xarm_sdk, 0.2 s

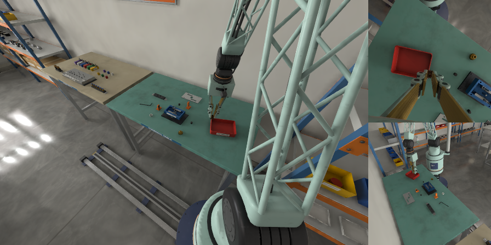R 544 -194 114, 2 2 -100, 44 90 2, 15. Base. Head -21 48. Camera 54 182 686, 63 -24 -74, -35 -94 0
arm.set_servo_cartesian([544.5, -194.3, 113.6, 178.6, 0.6, 153.8])
arm.set_gripper_position(73)
base.move(0.0, 0.0, 0.0)
head.move(-20.6, 47.8)

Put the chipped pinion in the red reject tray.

arm.set_servo_cartesian([510.9, -231.9, 106.1, 180.2, 0.0, 153.0])
arm.set_gripper_position(46)
